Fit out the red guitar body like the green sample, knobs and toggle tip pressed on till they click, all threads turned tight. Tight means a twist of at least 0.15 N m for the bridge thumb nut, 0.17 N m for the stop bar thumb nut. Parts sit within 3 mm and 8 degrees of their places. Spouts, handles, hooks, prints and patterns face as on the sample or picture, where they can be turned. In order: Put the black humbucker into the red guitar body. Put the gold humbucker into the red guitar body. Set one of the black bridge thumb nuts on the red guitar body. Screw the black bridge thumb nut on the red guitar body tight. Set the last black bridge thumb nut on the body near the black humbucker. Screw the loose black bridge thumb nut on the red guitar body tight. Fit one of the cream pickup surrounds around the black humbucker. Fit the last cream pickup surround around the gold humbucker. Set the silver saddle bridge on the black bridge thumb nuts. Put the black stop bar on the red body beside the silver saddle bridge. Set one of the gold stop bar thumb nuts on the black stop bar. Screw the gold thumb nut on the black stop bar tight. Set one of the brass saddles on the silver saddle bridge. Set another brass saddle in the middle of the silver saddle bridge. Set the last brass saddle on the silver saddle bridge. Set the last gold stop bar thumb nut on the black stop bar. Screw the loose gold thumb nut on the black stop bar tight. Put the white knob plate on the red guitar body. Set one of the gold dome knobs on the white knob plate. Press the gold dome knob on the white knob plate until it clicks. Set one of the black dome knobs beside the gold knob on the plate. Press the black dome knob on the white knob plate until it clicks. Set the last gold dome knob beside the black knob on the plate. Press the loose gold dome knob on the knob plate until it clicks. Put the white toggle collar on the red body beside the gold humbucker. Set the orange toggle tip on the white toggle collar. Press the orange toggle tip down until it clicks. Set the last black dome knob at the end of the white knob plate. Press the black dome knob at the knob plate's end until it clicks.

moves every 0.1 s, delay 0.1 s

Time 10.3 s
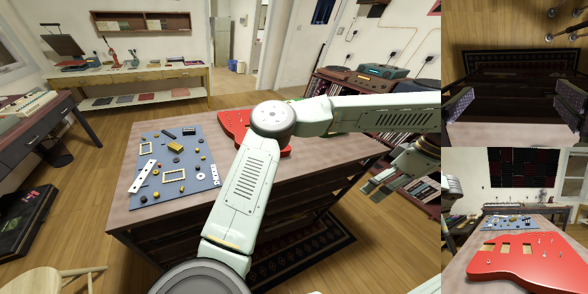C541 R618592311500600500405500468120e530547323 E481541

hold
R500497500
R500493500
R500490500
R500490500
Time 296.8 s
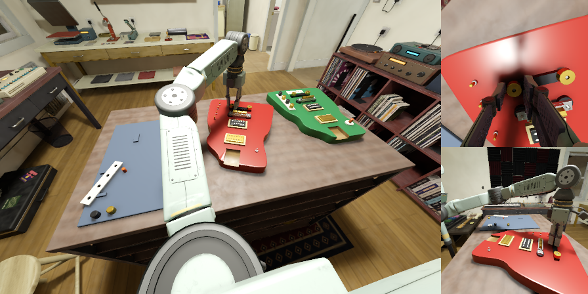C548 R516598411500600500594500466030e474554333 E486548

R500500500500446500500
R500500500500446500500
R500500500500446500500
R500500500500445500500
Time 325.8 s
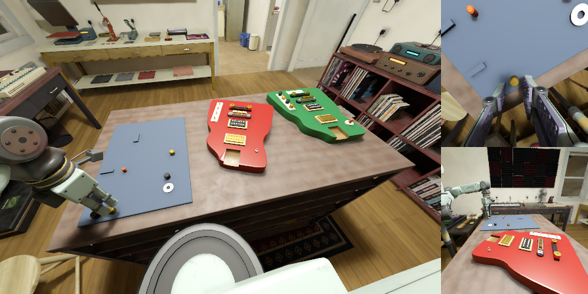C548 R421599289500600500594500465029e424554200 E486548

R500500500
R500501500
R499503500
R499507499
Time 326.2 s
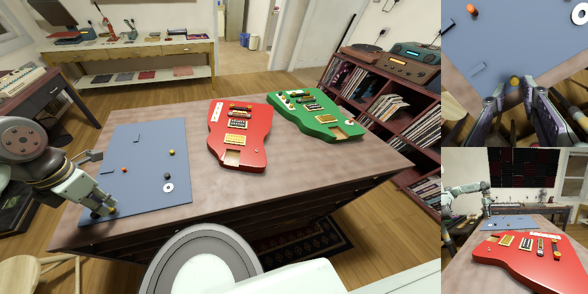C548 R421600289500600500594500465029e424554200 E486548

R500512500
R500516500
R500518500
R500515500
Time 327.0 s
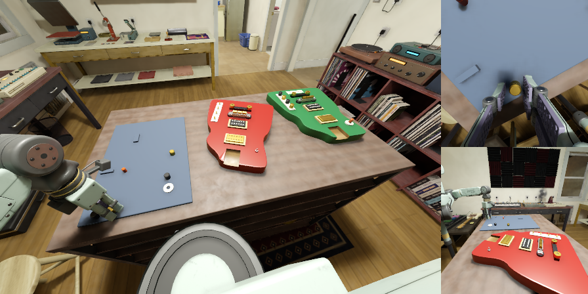C548 R420609289500600500594500465029e423559200 E486548

R500500500501500500471
hold
hold
hold
hold
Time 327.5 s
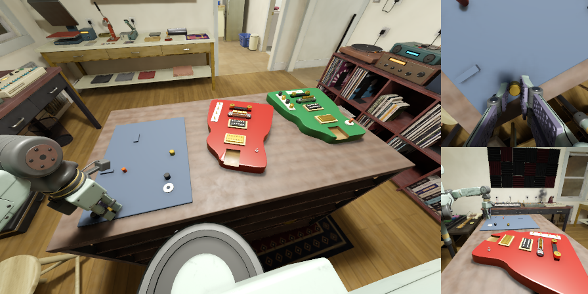C548 R420609289500600500594500466018e423559199 E486548

hold
hold
hold
R500496500
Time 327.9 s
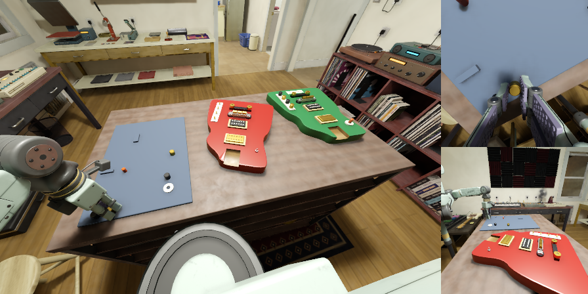C548 R420609289500600500594500465017e423559199 E486548

R500491500
R500480500
R502471502
R508466510
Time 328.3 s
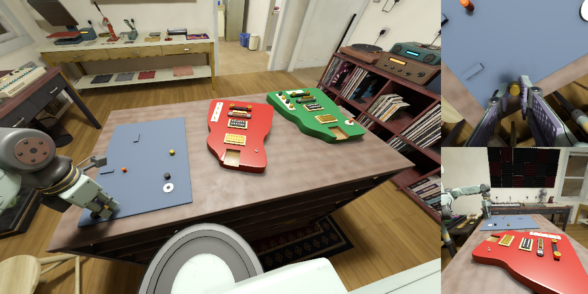C548 R420603289500600501594500466017e424557199 E486548

R514466520
R523477531
R530487540
R533495545
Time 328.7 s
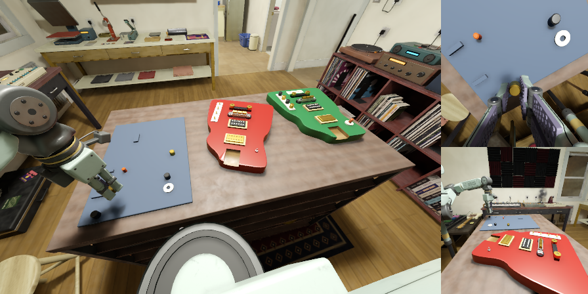C548 R428591299500600500594500465017e422548208 E486548

R533498546500500500500
R533500545e485497554
R534501545e487501557
R533501545e492499556
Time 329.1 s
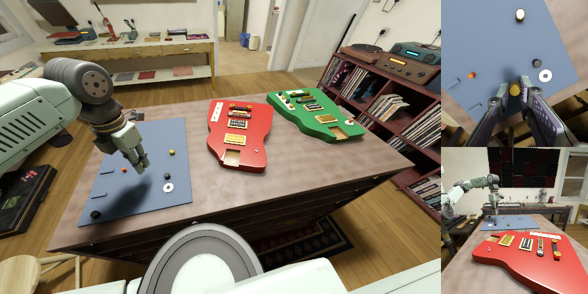C548 R442590317500600499594500465017e416541230 E486548

R534500546e495502561
R533500545e498505559
R532500545
R533500545
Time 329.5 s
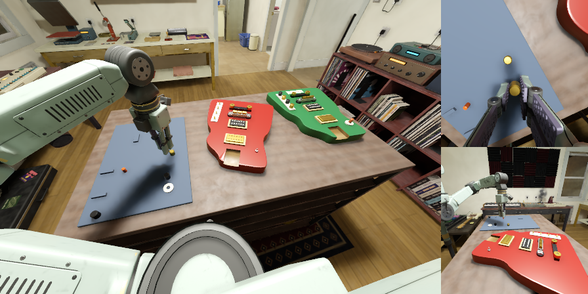C548 R456590336500600499594500465017e414542255 E486548

R533500545e512502555
R533500545e513511557
R533500545
R533500545
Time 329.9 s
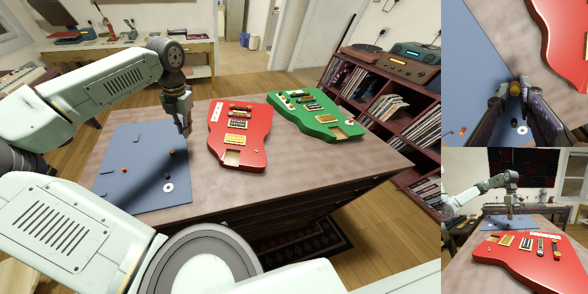C548 R470590355500600499594500466017e419543279 E486548

R533500545
R533500545
R533500546
R531500544
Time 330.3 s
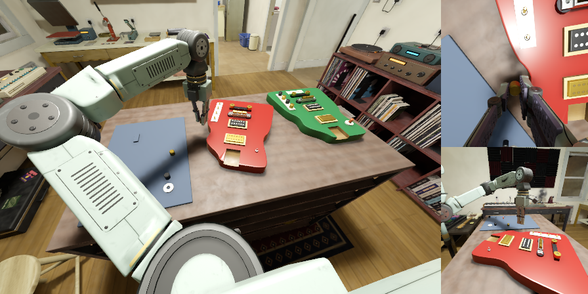C548 R484590374500600499594500466017e431542299 E486548

R528500539
R520500528
R511500517
R502500507
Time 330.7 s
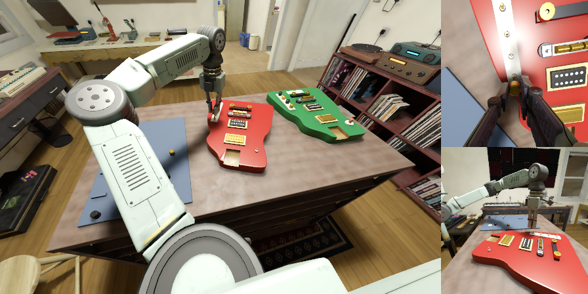C548 R494590388500600499594500466017e444543314 E486548

hold
hold
hold
R500501500
R500504500
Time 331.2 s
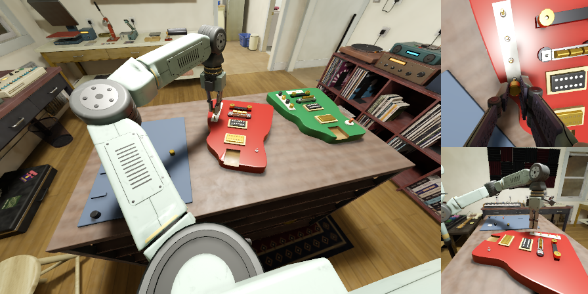C548 R495590389500600500594500465017e445544315 E486548

R499507500
R499509500
R499511500
R500513500
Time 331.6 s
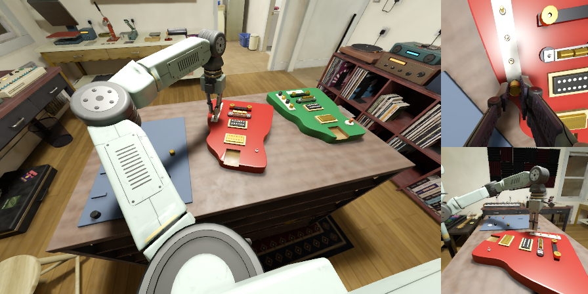C548 R495593389500600500594500465017e445545315 E486548

R500512500
R500511500
R500508500
R500504500
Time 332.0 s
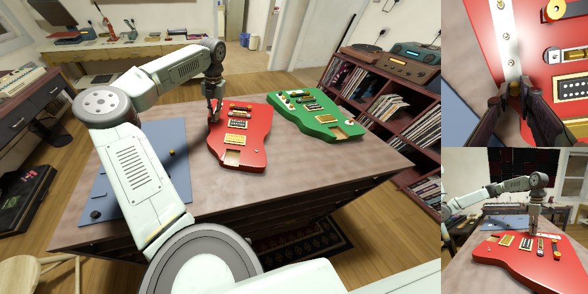C548 R494598389500600500594500465017e444547315 E486548

hold
hold
R500503500500500500510
R500503500500500500509
hold
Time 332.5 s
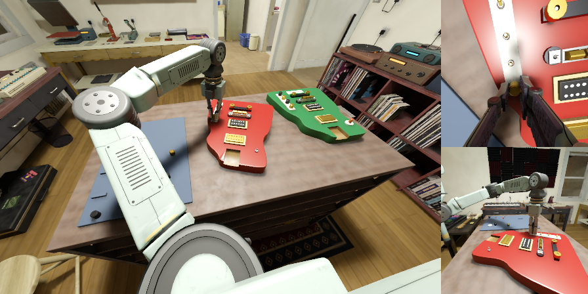C548 R494599389500600500594500465019e444547315 E486548

R500499500
R500498500
R500496500
R500493500
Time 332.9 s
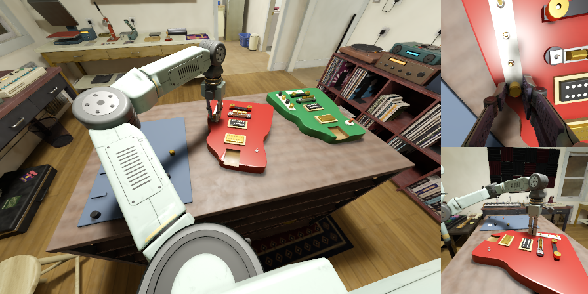C548 R494599389500600500594500466026e443547315 E486548

R500489500
R500488500
R500491500
R500495500
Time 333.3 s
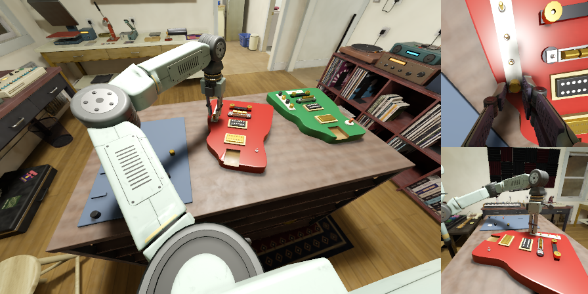C548 R494595389500600500594500465026e444546315 E486548

hold
hold
R500500500500500500474
hold
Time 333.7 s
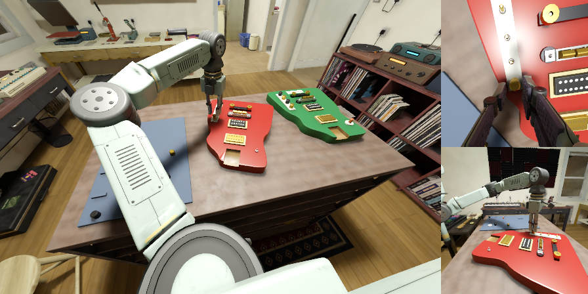C548 R494594389500600500594500465026e444545315 E486548

hold
hold
hold
hold
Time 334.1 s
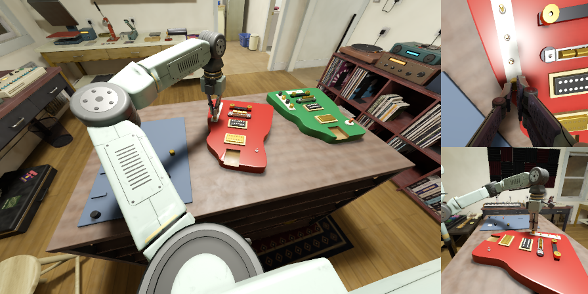C548 R494594389500600500594500465003e444545315 E486548

hold
R500501500
R500503500
R500506500
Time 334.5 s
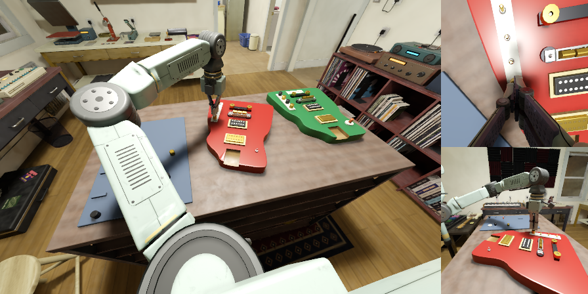C548 R494594389500600500594500465000e444545315 E486548

R500509500
R500510500
R500514500
R500518500
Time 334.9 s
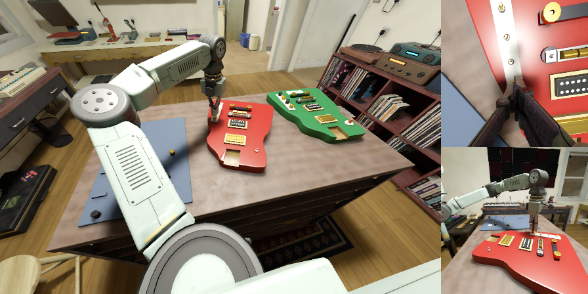C548 R495595389500600501594500465000e444546315 E486548

R499522500
R500523501
R500524501
hold
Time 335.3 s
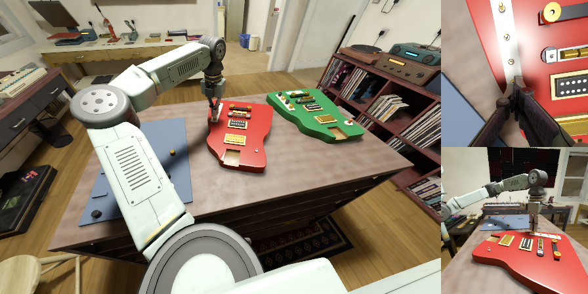C548 R494596390500600502594501466000e444547316 E486548

hold
R500520501
R500515501
R500504500
R499492499
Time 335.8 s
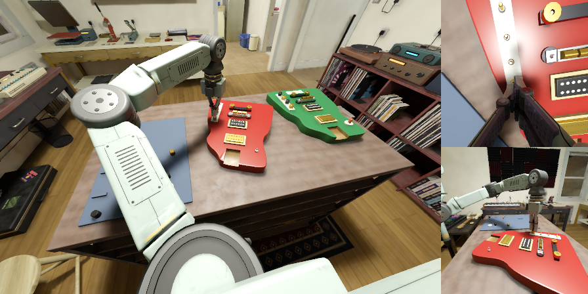C548 R494596390500600501594500466000e444546315 E486548

R495485494
R489481487
R481489476
R472497466500500500528
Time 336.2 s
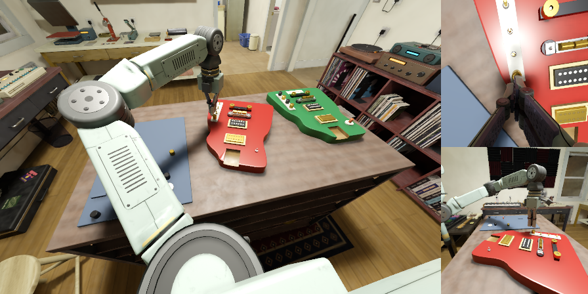C548 R491590385500600500594500465000e442543312 E486548

R467500460
R466500457
R466500457
R466500458
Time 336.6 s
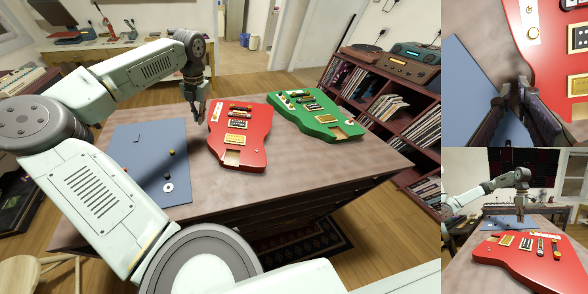C548 R478590369500600501594501466015e429542297 E486548

R465500457
R466500458
R465501457
R465501457
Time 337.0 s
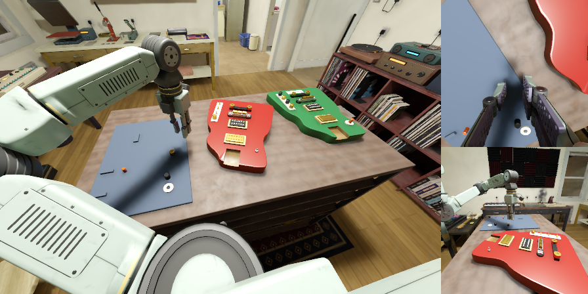C548 R464590351500600501594501466028e418543277 E486548

R465500457e485512451
R464500457
R466500458
R465501457
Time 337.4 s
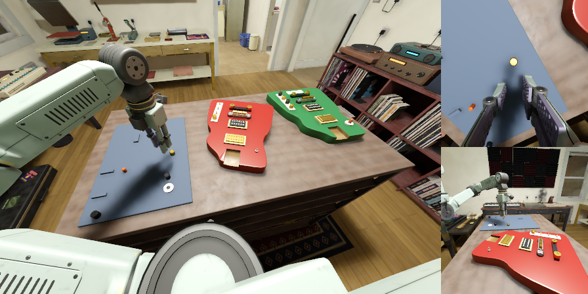C548 R449590333500600501594500465028e412547256 E486548

R466500458e503502448
R465500457e508497445
R465500457e510501448
R466501458e514499451
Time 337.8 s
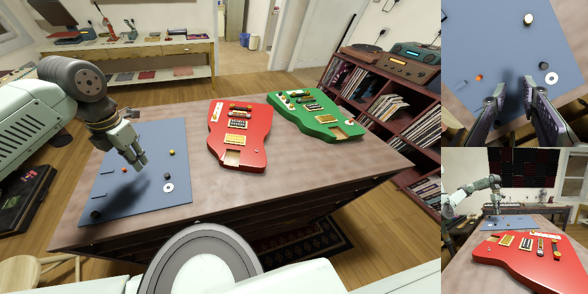C548 R435590316500600501594500466028e412550233 E486548

R465502458e518497451
R466503458e518501456
R466509458e521500457
R468515461e520503462
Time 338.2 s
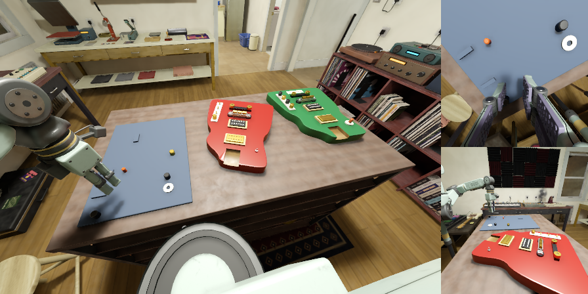C548 R420591298500600501594500465028e419550212 E486548

R475518469e514509472
R482519479e508512482
R491514489e504508490
R497507497
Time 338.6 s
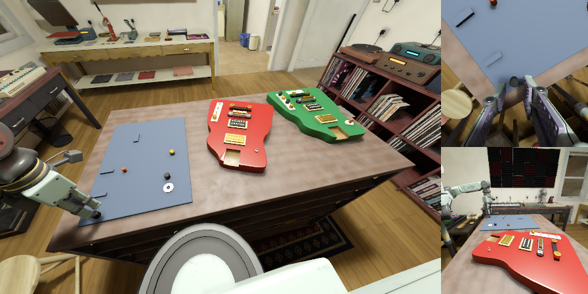C548 R411598286500600501594500466028e425553199 E486548

R500503500
hold
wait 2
R500501500
R500504499
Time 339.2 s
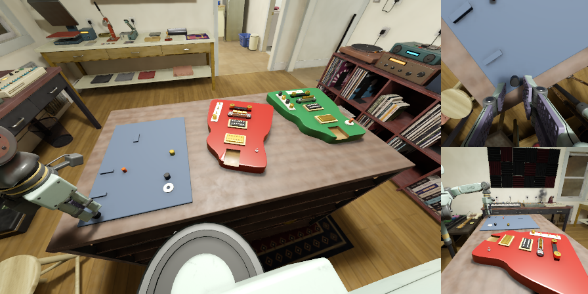C548 R411599286500600500594500465028e425555198 E486548

R500510499
R500515500
R500517501
R500517500
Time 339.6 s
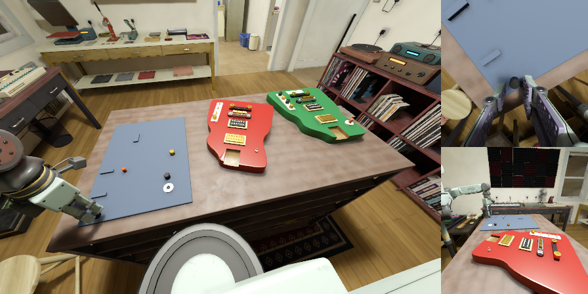C548 R411603286500600500594500465028e425556198 E486548

R500512500
R500507500
hold
hold
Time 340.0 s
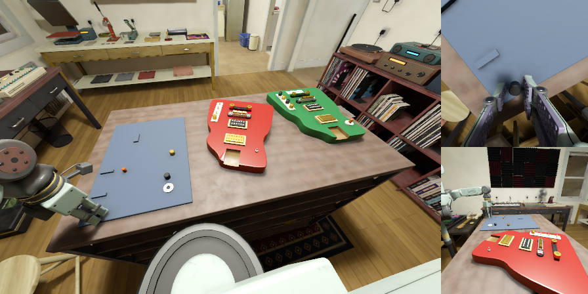C548 R411608286500600500594500466028e425559197 E486548

R500500500500500500472
hold
hold
hold
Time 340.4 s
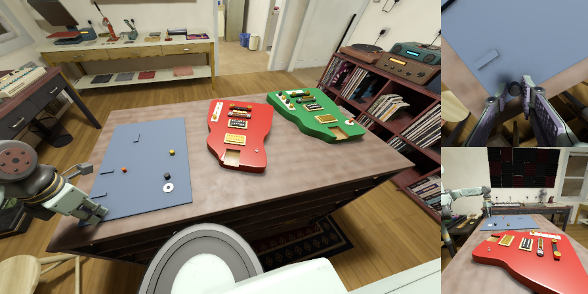C548 R411609286500600500594500465020e425559197 E486548

hold
hold
hold
hold
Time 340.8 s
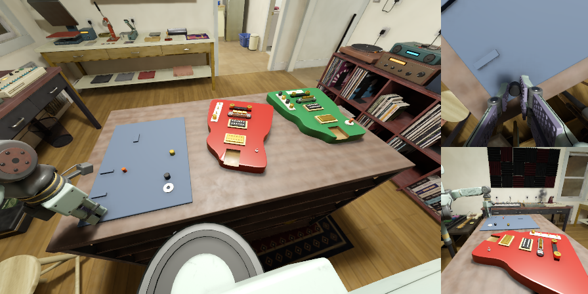C548 R411608286500600500594500465017e425559197 E486548

R500497500
R500493500
R502483502
R505474507
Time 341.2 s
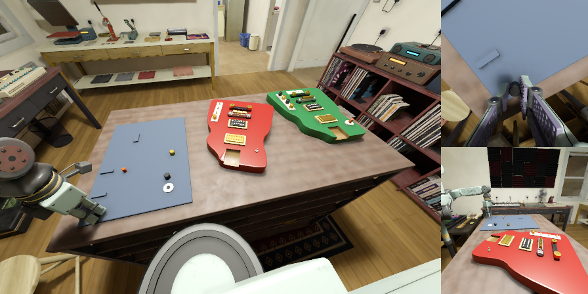C548 R411606286500600500594500466017e425558197 E486548

R513467518
R521467529
R528474537
R531483539
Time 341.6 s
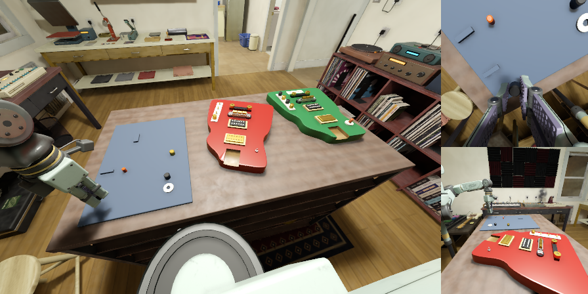C548 R417593295500600500594500466017e423550204 E486548

R531491541
R531497542
R531500542
R531500542e487501549
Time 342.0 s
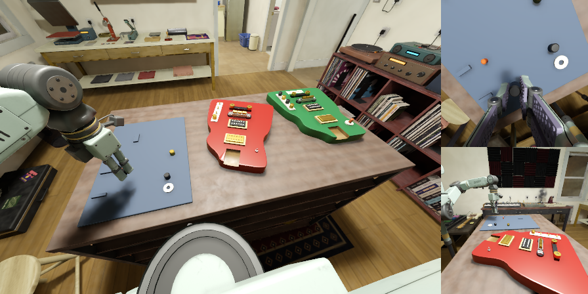C548 R430590312500600500594500465017e418542221 E486548

R532500542e488504552
R532501542
R532501542
R531500541e498506554
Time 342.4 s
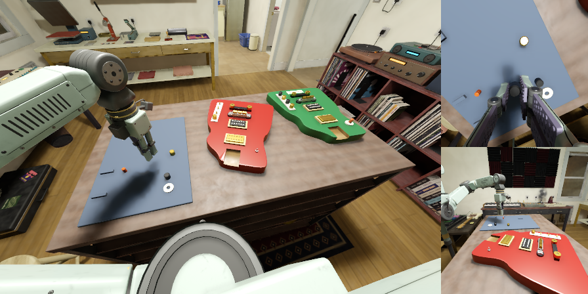C548 R444590330500600500594500466017e414541242 E486548

R531500541e500509555
R531501541
R532500542
R532500542
